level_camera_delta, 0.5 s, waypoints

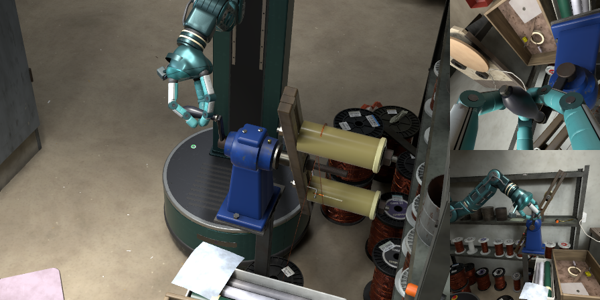R -41 1021 1207, 20 73 -65, 95 0 30, 6, tips 0 -14 150, 9 5 150, -8 5 150. Camera 2075, 1 67 74, 100 -1 0

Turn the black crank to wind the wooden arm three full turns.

R524594564502499499528t500530481i467480469m536480466
